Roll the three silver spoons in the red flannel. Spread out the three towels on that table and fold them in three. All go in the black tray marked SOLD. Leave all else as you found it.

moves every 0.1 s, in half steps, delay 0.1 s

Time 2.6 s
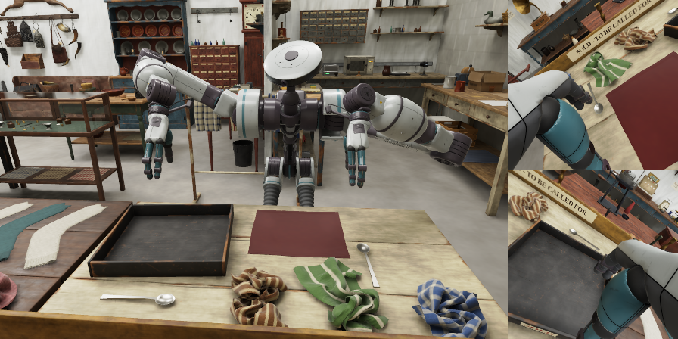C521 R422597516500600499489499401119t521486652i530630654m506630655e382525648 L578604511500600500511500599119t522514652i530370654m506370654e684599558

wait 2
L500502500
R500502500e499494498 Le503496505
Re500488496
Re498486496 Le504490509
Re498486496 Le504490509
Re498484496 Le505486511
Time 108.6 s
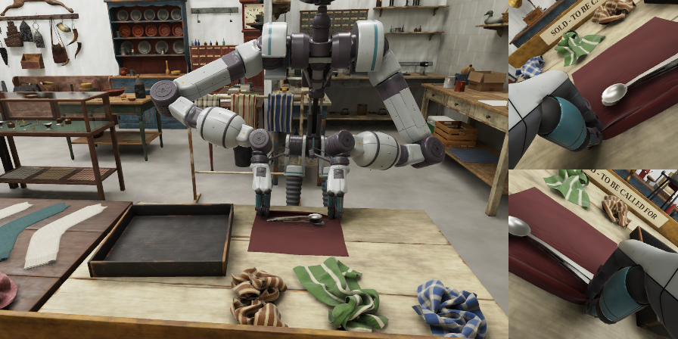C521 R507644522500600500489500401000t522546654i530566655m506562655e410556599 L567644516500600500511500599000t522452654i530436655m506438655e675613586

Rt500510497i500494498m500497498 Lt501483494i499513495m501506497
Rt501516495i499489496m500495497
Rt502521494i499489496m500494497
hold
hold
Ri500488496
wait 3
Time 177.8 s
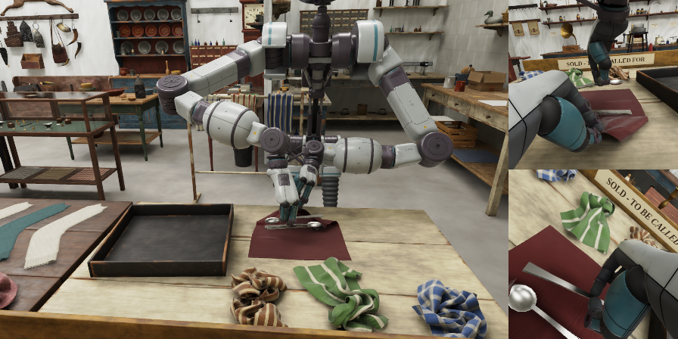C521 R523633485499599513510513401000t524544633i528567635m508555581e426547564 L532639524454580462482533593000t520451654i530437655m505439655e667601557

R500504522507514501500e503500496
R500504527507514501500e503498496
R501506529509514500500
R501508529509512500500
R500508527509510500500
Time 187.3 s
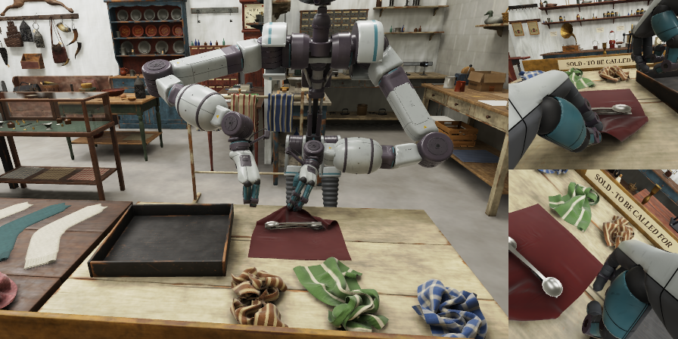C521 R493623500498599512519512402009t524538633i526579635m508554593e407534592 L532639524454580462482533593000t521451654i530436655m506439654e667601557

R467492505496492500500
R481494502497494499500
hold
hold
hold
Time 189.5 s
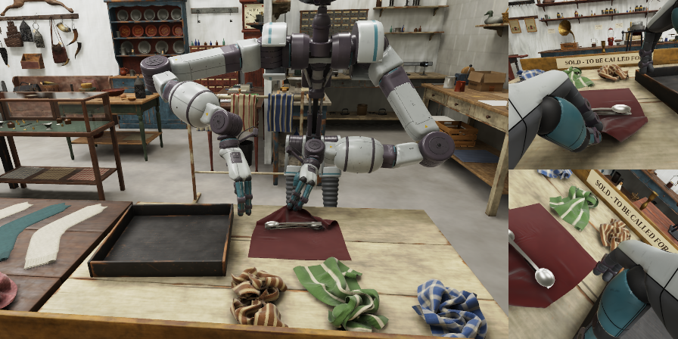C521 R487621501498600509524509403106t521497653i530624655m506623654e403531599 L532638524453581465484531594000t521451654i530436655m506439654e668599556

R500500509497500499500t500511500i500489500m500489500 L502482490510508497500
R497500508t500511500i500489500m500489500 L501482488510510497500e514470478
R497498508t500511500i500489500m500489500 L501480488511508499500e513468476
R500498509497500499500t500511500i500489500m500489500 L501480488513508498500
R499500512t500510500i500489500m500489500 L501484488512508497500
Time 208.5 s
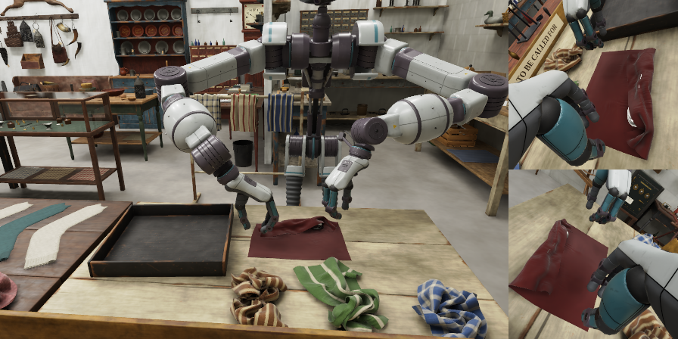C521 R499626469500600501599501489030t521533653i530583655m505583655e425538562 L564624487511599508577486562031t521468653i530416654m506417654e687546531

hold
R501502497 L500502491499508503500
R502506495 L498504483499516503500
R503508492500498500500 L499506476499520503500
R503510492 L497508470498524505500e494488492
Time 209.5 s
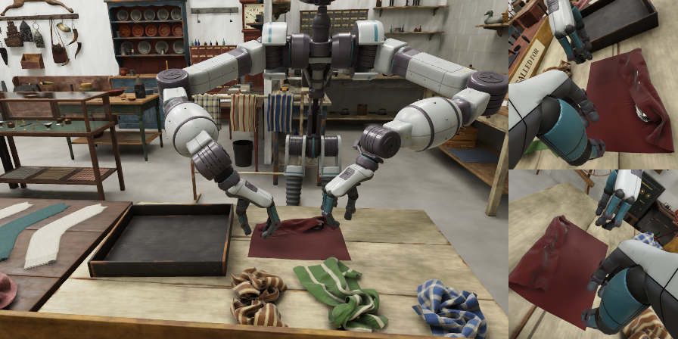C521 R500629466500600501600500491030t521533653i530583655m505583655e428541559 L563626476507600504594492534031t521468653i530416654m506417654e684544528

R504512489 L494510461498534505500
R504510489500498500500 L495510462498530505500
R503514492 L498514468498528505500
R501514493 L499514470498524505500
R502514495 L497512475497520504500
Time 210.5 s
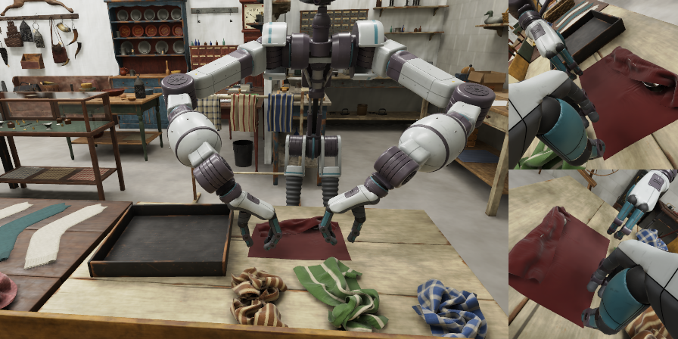C521 R501637462500600501600500492030t521533653i530583655m505583655e433545556 L561633461500600500600500493031t521468653i530416654m506417654e671553524

R500514500 L500524496
R500516500 L498526496
R500516500 L498526496
R500516500 L501526497
R500514500 L501524497
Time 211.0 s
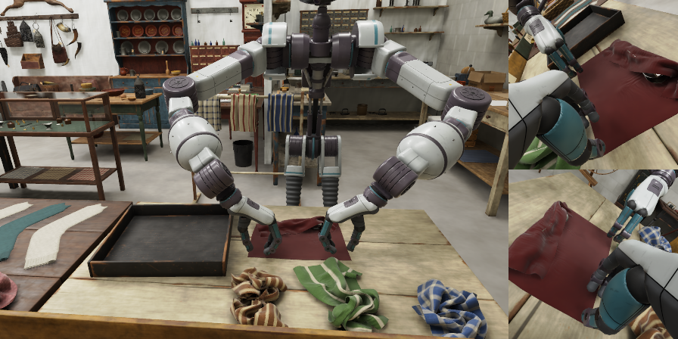C521 R501641462500600500600500492030t521533653i530583655m505583655e434547555 L560640460500600500600500493031t521468653i530416654m506417654e669555524

R502512499 L499520498
R502508499 L499516498
R500504500
L498504501
hold
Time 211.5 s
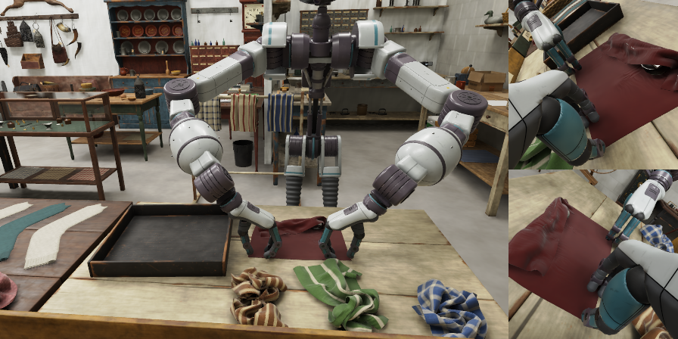C521 R501643462500600500600500492030t521533653i530583655m506583654e435549555 L560645459500600500600500493031t521468653i530416654m506417654e667558524

L500502500
hold
Ri499500500
R500504500m501500500 L500504500
R501504502 L498506501
L498508501t500499500
Rt501500500
hold
Ri501500500 Lm500499500
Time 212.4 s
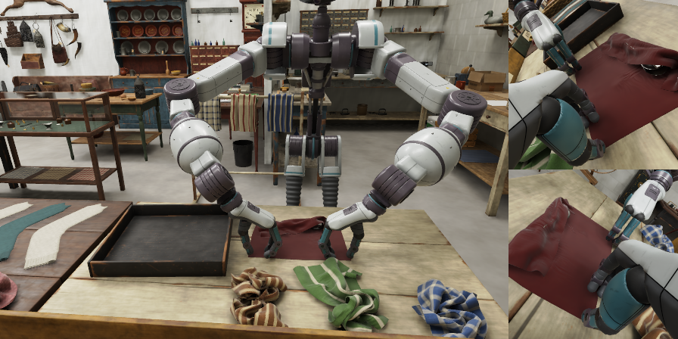C521 R501643462500600500600500492030t521532653i529583655m506583654e435549555 L560645459500600500600500493031t521468653i530417654m506417654e667558524

Rm499500500
Li500500501
R502504499t501504500i500497500m499497500 Lt500496500i500502500m500503500
R504504500t501505500i500495500m500496500 L498506501t500494500i500504500m500504500
R506504499m500496500 L498506501i500505500m500504500
R508504498t500505500i500495500m500495500 L496506500t501494500m500504500
R508504498t500505500i500495500m500496500 L496506500t501494499i500505500m500504500
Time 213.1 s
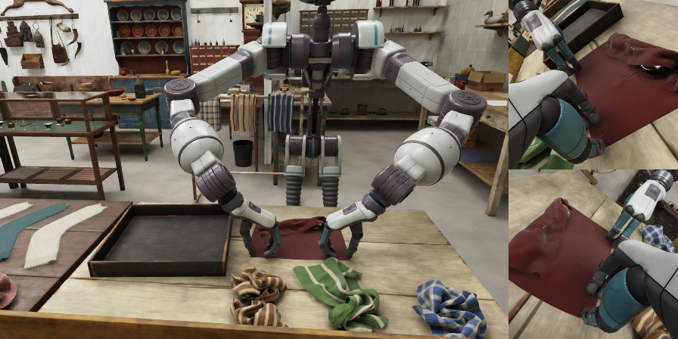C521 R502643462500600500600500492023t521536653i530579655m506579654e435549555 L560645460500600500600500493024t521465654i530421655m506421654e667558524

R506504499t500505500i500495500m500496500e504494494 L496506500t500494500i500505500m500504500
R504504500t500506500i500495500m500495500e504494494 L494506501t500494500i500505500m500504500
R504504498t500506500i500494500e504500498 L494506501t500496500i500505500m500504500
R504504498t500506500i500494500m500495501e502504499 L494506501t500494500i500505500m500504501
Rt500507499i500494499m500495500 L493508499t500493499i500506500m500504500
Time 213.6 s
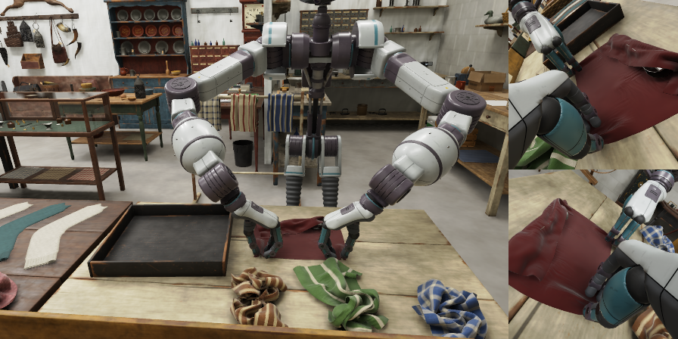C521 R504643462500600500600500492010t521542654i530572655m506572654e436548554 L558645460500600500600500493013t521460654i530428655m506427654e666558524

R502504499t500507499i500493499m500495500 Lt500493499i500506500m500505500
Rt500507500i500494500m500494500 L496508500t500492499i500506500m500506500
R500504500t500505500m500495500 Li500506500
Rt500506500i500494499m500494500 Lt500496500i500506499m500505500
Ri500495499m500497500 Lt500495500m500506500
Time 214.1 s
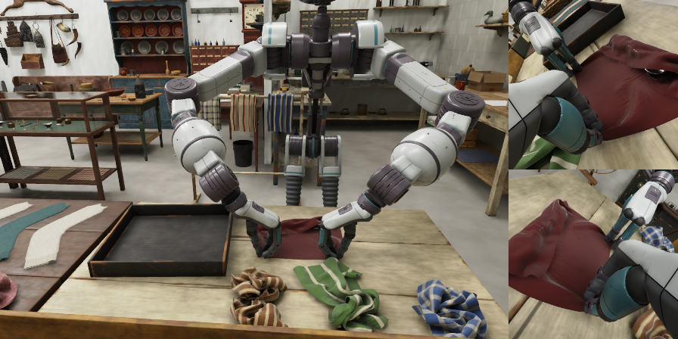C521 R504643462500600500600500492000t521548654i530566656m506565655e436548554 L557645460500600500600500493000t521452653i530435655m506434655e665559523

Rt501510497i499492497m500498499 Lt500494500
Rt502517494i499487495m501495497 Lt500493499
Rt502523492i498484494m501493496 Lt501494498i500504499m500503498
Rm501494497 Lt502488496i499509497m500505497
L502508499t502482493i499513495m500507496
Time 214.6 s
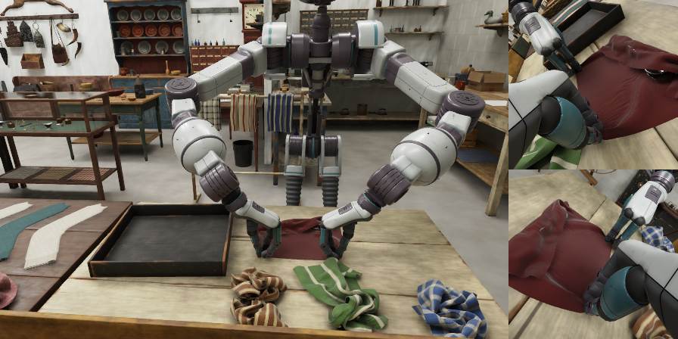C521 R504643462500600500600500492000t519548654i530563655m506562654e436548554 L557644460500600500600500493000t521450654i530436655m506437655e665559523

Lt502481493i499513495
R499504498500498500500
Lm501503499
hold
hold
R498498501498500501500 L500500500498500501500
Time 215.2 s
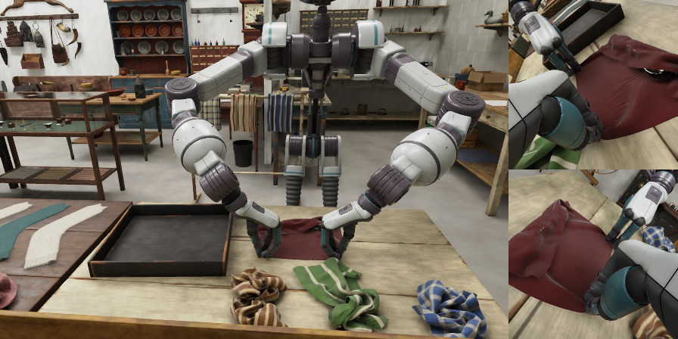C521 R504643462500600500600500493000t519548654i529563655m506563654e436548554 L557645460500600500600500493000t520448653i530438655m506441653e665559523

R499492503496500500500 L501492502496500502500e512490501
R500484504496500500500 L500484504494500501500
R501480506494500501500 L501478506494500501500
R501480506494500501500 L499478507494500501500
R501482506493500499500 L501480506494500501500
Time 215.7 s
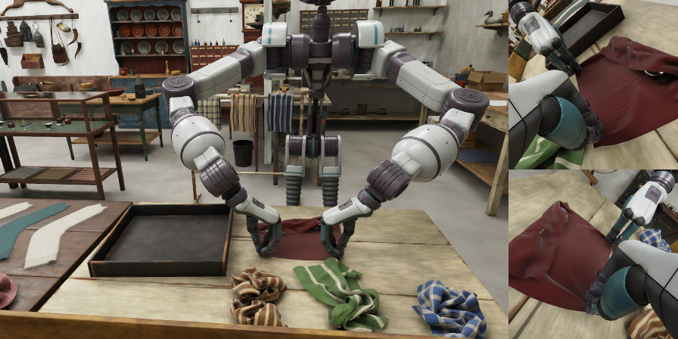C521 R504640463499600496600501493000t519548654i529563655m506563654e433546556 L557642460499600496600500493000t520448653i530438655m506441654e668556524

R500482504493500499500 L502484504494500501500
R499488503 L502490504496500500500
R500494500498500501500 L501494502t501500500i500498500m500495501
hold
hold
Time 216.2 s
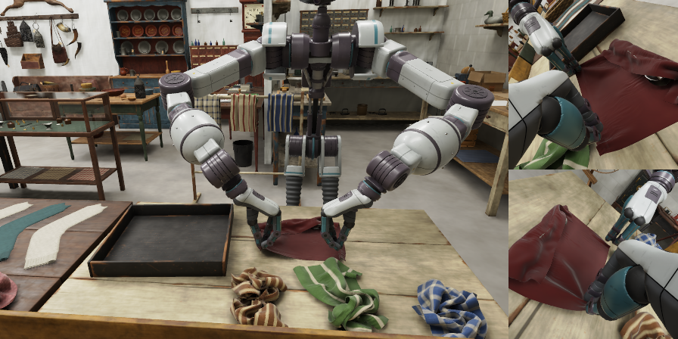C521 R504636464499600492600501493000t519548654i529563655m506563654e430544559 L557637461499600491600500493000t520448653i530437655m506440654e671554524

L498502501t501498500i499502499
hold
hold
Lt501499499i500501499
hold
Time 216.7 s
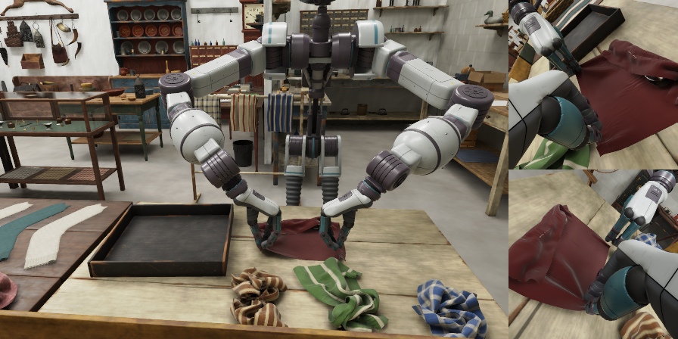C521 R504636464499600492600501493000t519548654i529563655m506563654e430544559 L557637461499600491600500493000t520449654i530435655m506436655e671554524

L500502500
Lt501498499i500503499m500501499
Lt501497499
hold
L501502502t501499500i500501500m500498500
Lt501510501i500490501m500491501
L501502502503500501500t501520501i500481501m499475503
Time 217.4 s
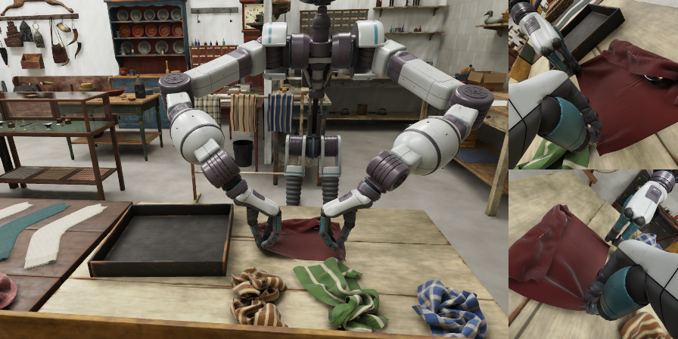C521 R504636464499600492600501493000t519548654i529563655m506563654e430544559 L557638461499600491600500493000t520449653i530434655m506436654e671554524

L501502502504500500500t501523500i500478500m500482500
L501504502506500499500t500517500m500485499
L501502502506500499500m500493499
L501502502506500499500m500495500
L501502502504500500500
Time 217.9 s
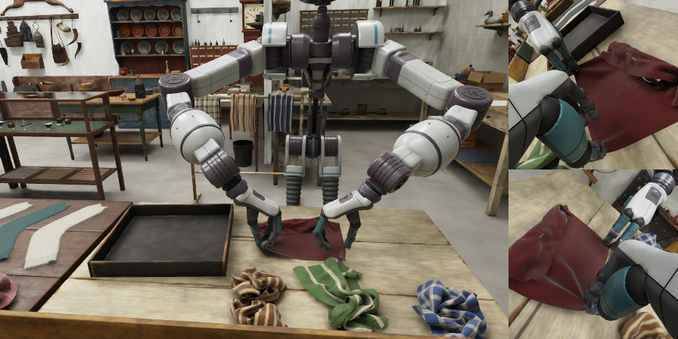C521 R504636464499600492600501493000t519548654i529563655m506563654e430544559 L557638462499600496600500493041t521473653i530411655m506412655e670555524

L501504502504500500500
L501504502
L500504500504500498500
L502504499
L500506500
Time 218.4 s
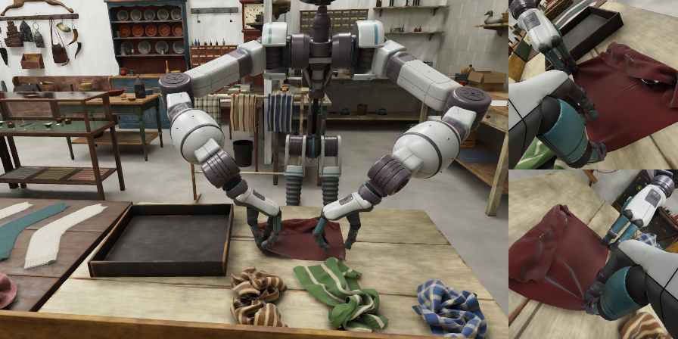C521 R504636464499600492600501493000t519548654i529563655m506563654e430544559 L558639463500600500600500493042t521473654i530411655m506411655e669555524

L501508502
L500512500
L502514499e497502499
L500516500e496502500
L500516500e496506500
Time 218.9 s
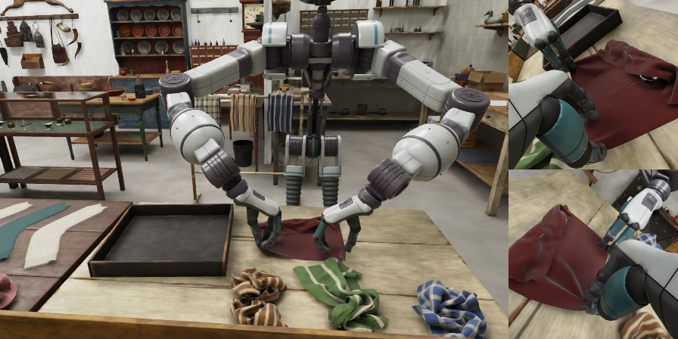C521 R504636464499600492600501493000t519548654i529563655m506563654e430544559 L558642463500600500600500493042t521473654i530411655m506411655e668556524

L498516501e496508502
L501516502e496508502
R500498500 L500508500e498504501
L500508500500500500500i499499500e498502501
L500508500
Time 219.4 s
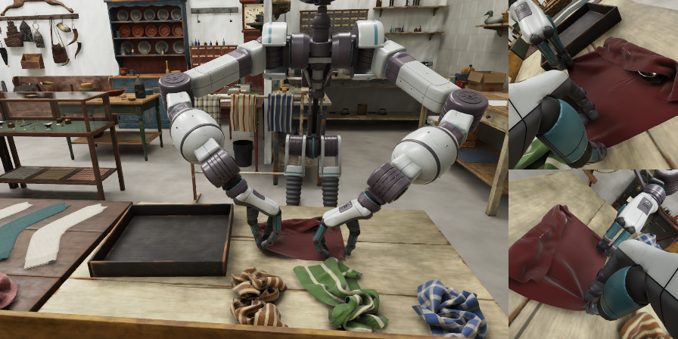C521 R504636464499600492600501493000t519548654i529563655m506563654e430544559 L558645463500600500600500493042t521473654i530412655m506411655e668558524

hold
Li500498500
hold
L499502498
L499496498i500498500
L494496496
L489496496
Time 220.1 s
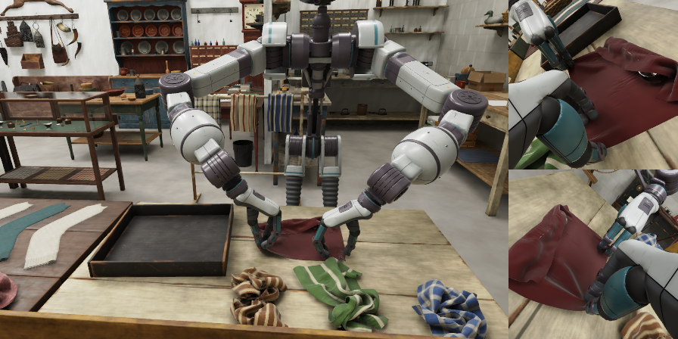C521 R504636464499600492600501493000t519548654i529563655m506563654e430544559 L557644463500600500600500493042t521473653i530410655m506411655e667557524

L488500499i500501500
L496502500
L500506500
L500508500
L500506500
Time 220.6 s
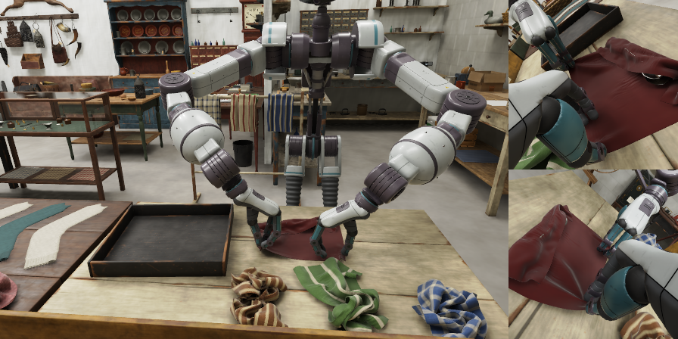C521 R504636464499600492600501493000t519548654i529563655m506563654e430544559 L556644462500600500600500493042t521473654i530411655m506411655e666558523

hold
L500506500
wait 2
L498506501t500498499i500501500m500501500
Lt500495500i500504500m500504500
L496506502t500494500i500504500m500505500
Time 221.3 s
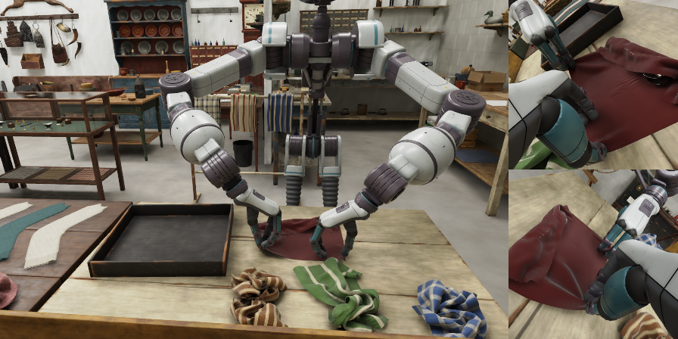C521 R504636464499600492600501493000t519548654i529563655m506563654e430544559 L556645462500600500600500493042t521474654i530411654m506411654e665558523

L496506502i500504500m500505500
L496506500t500495500i500505500m500505500
L496506500t500493499i500504500m500505500
L496506500i500504500m500505500
L496506502t500494500i500505500m500505500
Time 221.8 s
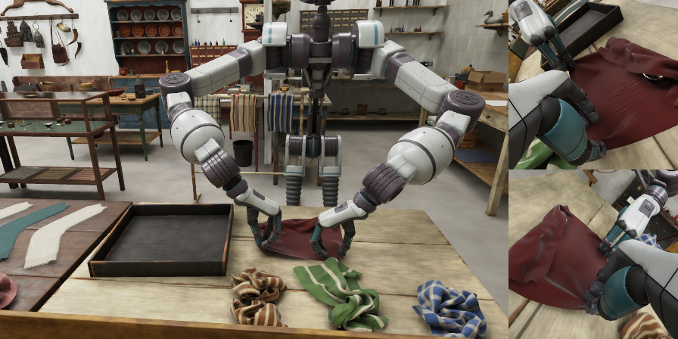C521 R505636464499600492600501493000t519548654i529563655m506563654e430544559 L555645462500600500600500493031t521469654i530417655m506419654e665558523

L498506501t500496500i500504500m500505500
L498506501t500496500i500504500m500505500
Lt500495500i500505500m500505500
L498506501t500494500i500505500m500505500
Lt500494500i500505500m500505500
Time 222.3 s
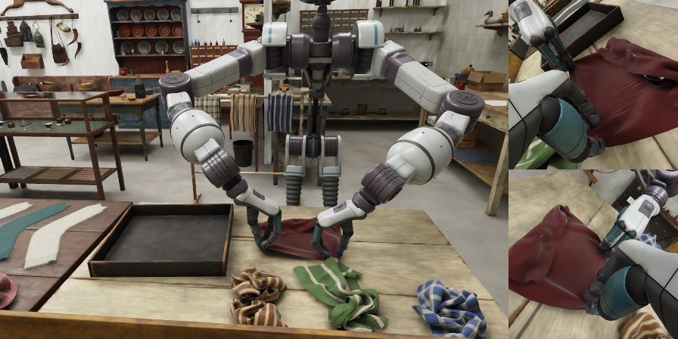C521 R505636464499600492600501493000t519548654i529563655m506563654e430544559 L554645462500600500600500493019t521464654i530423655m506426655e664558523

L498506501t500493500i500506500m500505500
Lt500492499i500506500m500506500
Lt500492499i500506500m500506500
L498508501t500492499i500507499m500506499
Li500507499m500507499
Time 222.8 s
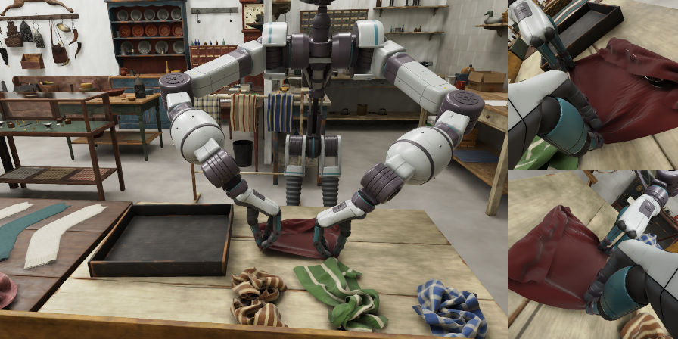C521 R505636464499600492600501493000t519548654i529563655m506563654e430544559 L553644462500600500600500493004t521456654i530431655m506433655e664558523

Lt500495500i500507499
Lt500495500m500501500
Lt500494499i500504499
Lt500493499m500500499
Lt501493498i500504499m500505499
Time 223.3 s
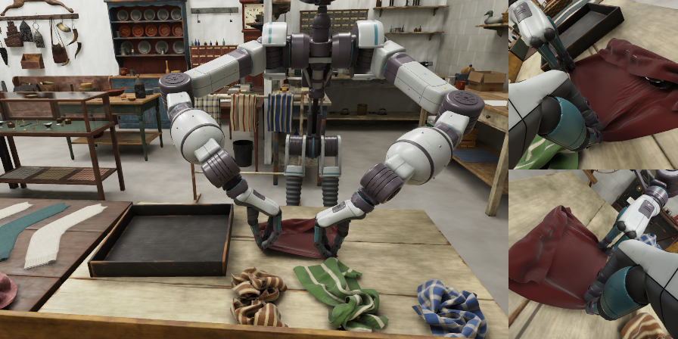C521 R505636464499600492600501493000t519548654i529563655m506563654e430544559 L553644463500600500600500493000t521451654i530437655m506436655e664558523

Lt501488496i499507498m500507498
Lt502484494i499511496m501508497
Li499512495m501508496
hold
hold
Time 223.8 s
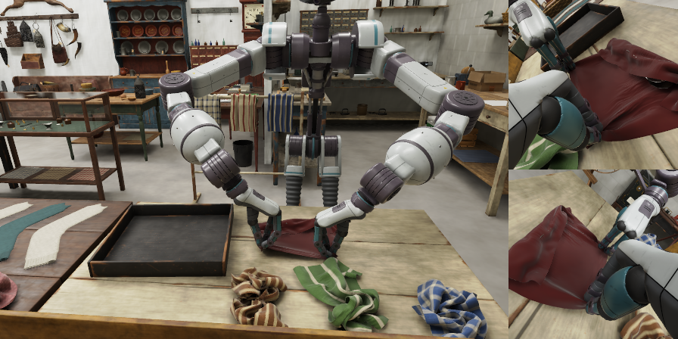C521 R505636464499600492600500493000t519549654i529563655m506563654e430544559 L553644462500600499600500493000t521450654i530438655m506437655e664558523

L503502501500500500500i499510496
L504494503497500499500
L504486505496498500500
L507480505494498501500
L508478507494500501500e523482502
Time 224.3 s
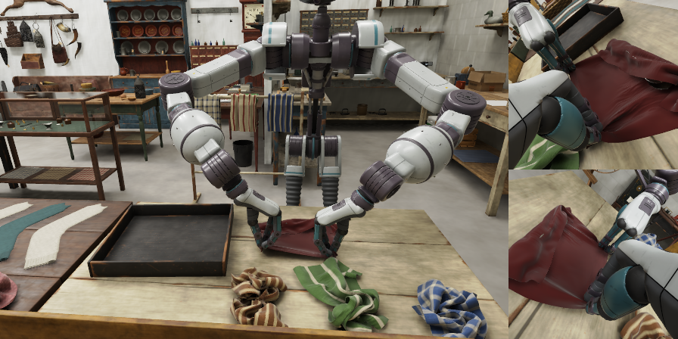C521 R505636464499600492600500493000t519549654i529563655m506563654e430544559 L553643463500600498600500493000t520449653i529438655m505437655e666557523

L505480506494500501500e521480501
L504482505494500501500
L505486502496500500500
R498502501 L504492500
hold
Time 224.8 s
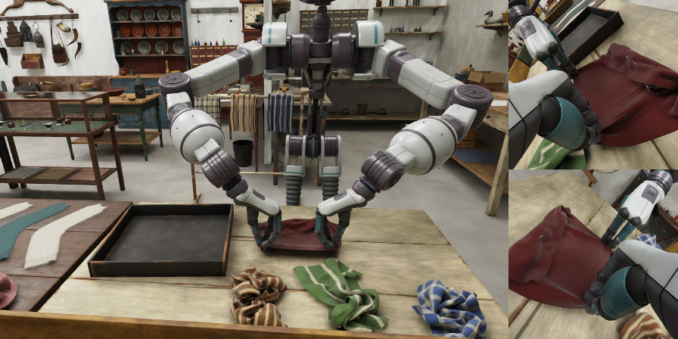C521 R505636464499600492600500493000t519549654i529563655m506563655e430544559 L554638464499600492600501493000t520449653i529437655m505437655e671554524

Lm501507497
hold
hold
hold
hold
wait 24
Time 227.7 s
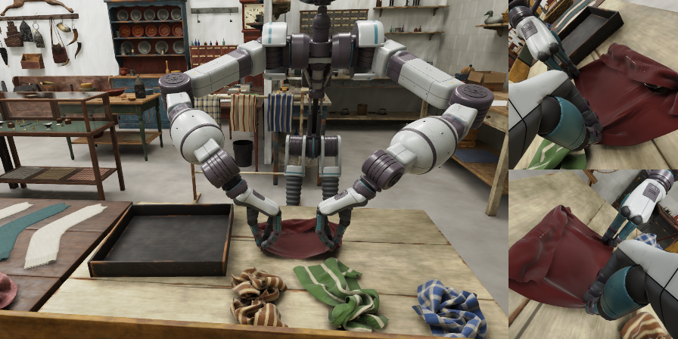C521 R504636464499600492600501493000t518549654i529563655m506563654e430544559 L555637464499600492600501493000t520450654i529437655m506437655e671553524

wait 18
R501492506497500499500 L501494506496500500500
R500484513494500501500 L501486511492500502500
R500476518492500502500 L503480516491500500500
R499474521489500501500e474476524 L506478517491500500500
R500474522489500501500 L505478520489500501500
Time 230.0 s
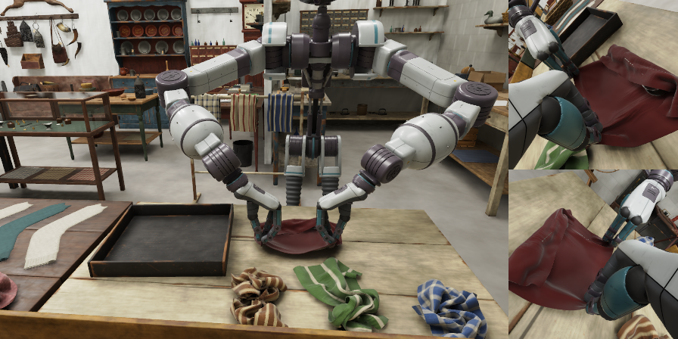C521 R505632466498599487600501493000t518549654i529563655m506563654e427542562 L555634466499599486600500493000t520450654i529437655m506437655e674552525

R501472524489500501500 L505478520489500501500
R501474526489500501500 L505480520489500501500
R499476525488500499500 L503480521487500502500
R501476526488500499500 L504480522490500503500
R501478530489500501500 L503482525490500503500
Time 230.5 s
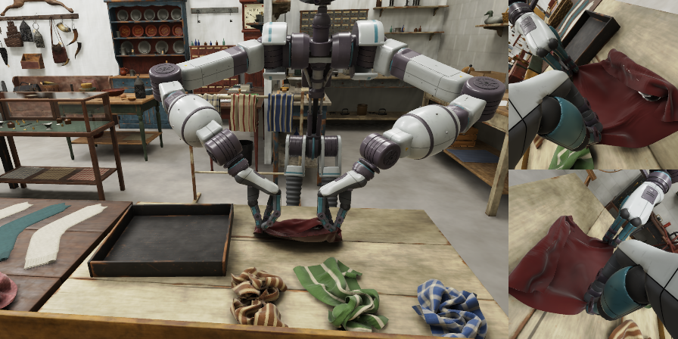C521 R504625472497597476600501492000t518549654i529563655m506563654e419536570 L556628471497597475600501493000t520450654i529437655m506437655e681548528

R501476530489500501500 L505480524489500501500
R502476532489500501500 L504482527489500501500e522488509
R501476533489500501500e478478528 L502482528489500501500
R501478535491498500500 L503484530489500501500
R503480534491498500500 L503484530489500501500
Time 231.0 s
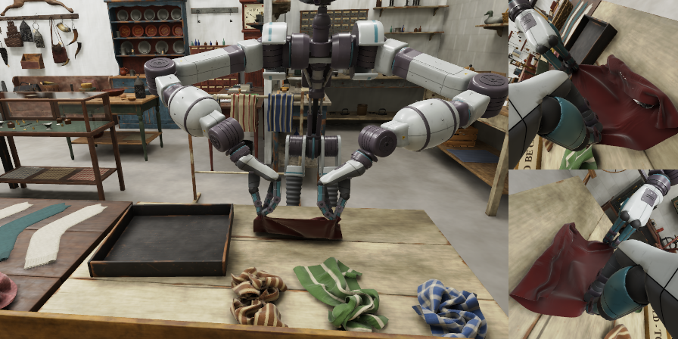C521 R505619481496594466600501492000t518549654i529563655m506563654e413532578 L557623478496594466600501493000t520450654i529437655m506437655e688546531

R502486537489500501500 L506490530489500501500
R504490536489500501500 L504492531489502501500
R502494537489500501500 L504496531489502501500
R503500538487500502500 L503500530487500502500
R503506538486500503500 L501504530486500503500
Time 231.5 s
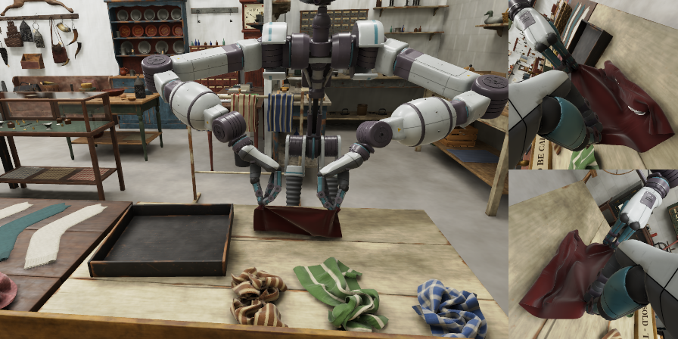C521 R506616490495590457600501492000t518549654i529563655m506563654e408530587 L559621486495590456600502492000t520450654i529437655m506437655e693548536

R504512540485500501500 L501510535485500501500
R503514543485500501500 L504512536485500501500
R503514543485500501500 L503512534483500502500
R506514539485500501500 L503512530485500501500
R502516532487500502500 L502512528487500502500
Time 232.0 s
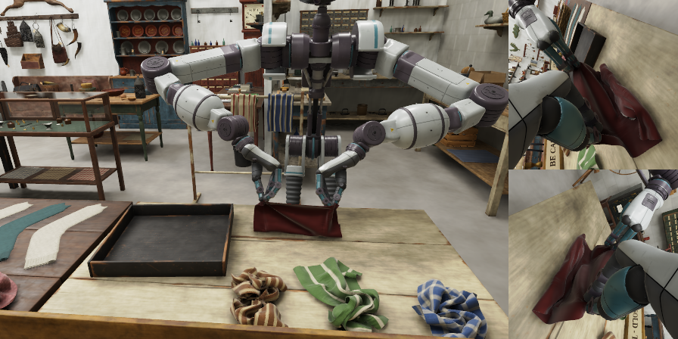C521 R507619501494583444600502492000t518549654i529563655m506563654e404532598 L559623495494582444600502492000t520450654i529437655m506437655e698556544

R502512523490500503500e494508521 L501508520489500501500
R502506513494500501500 L501506511
L501502502498500501500
hold
hold
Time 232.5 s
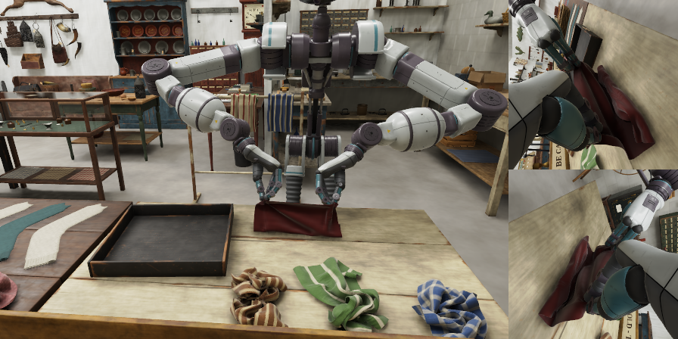C521 R508620505493579439600502492000t518549654i529563655m506563654e403535603 L560624498493579439600503492000t520450654i529437655m506437655e699561548

hold
hold
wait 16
R500506509496500502500 L502504508496500500500
R502512517494500501500 L501510515494500501500
R503516525491500500500 L502514521491500500500
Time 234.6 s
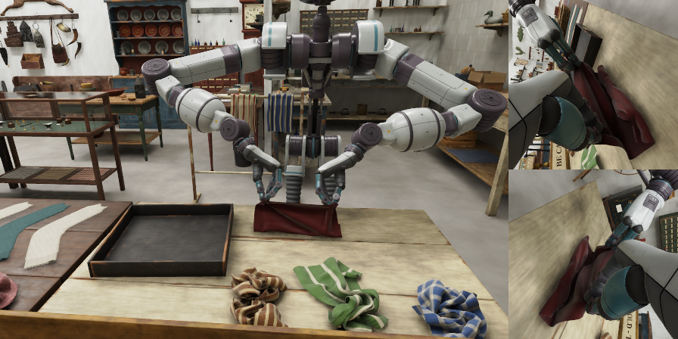C521 R508621505493579439600503492000t518549654i529563655m506563654e402535604 L560624498493578438600503492000t520450654i529437655m506437655e700562549

R502516528489500501500 L502514521489500501500
R502522528487500502500 L502518523489500501500e506526526
R502522528487500502500 L502518523487500502500e507526528
R501522526487500502500 L502518523487500502500
R502522523487500502500 L502518521487500502500
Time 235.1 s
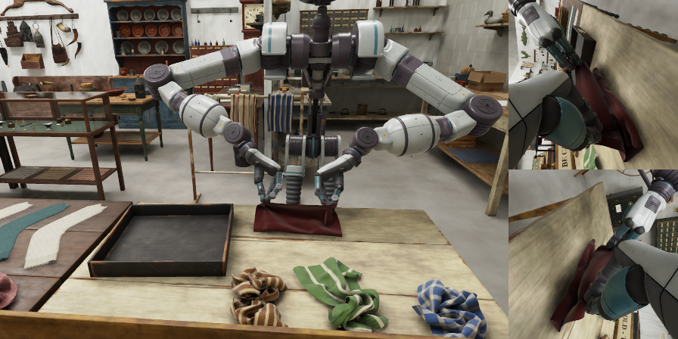C521 R508626512492572431600503492000t518549654i529563655m506563654e402541612 L560628504492572431600503492000t520450654i529437655m506437655e701569555

R503522521488500499500 L502518519489500501500
R502522519489500501500 L502520517489500501500
R502524517489500501500 L501522515489500501500
R502526517489500501500 L501522515489500501500
R502524517489500501500 L503520514489500501500
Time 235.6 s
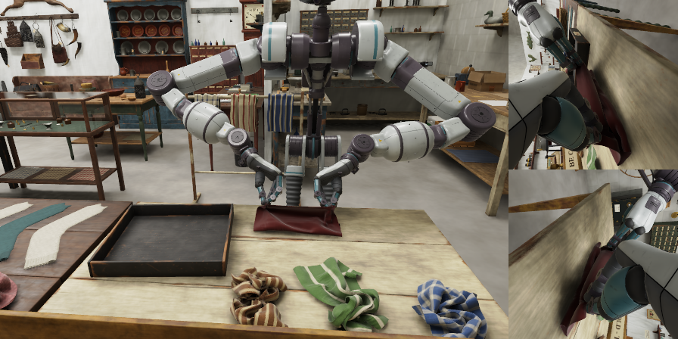C521 R509632517492565424600503491000t518549654i529563655m506563654e402549619 L561633509491565424600503491000t520450653i529437655m506437655e702577563

R501522515489500501500 L502518513489500501500
R502518513492500502500 L501516511491500500500
R500514509494500501500 L500514509494500501500
R500508504496500500500 L500508504496500500500
hold
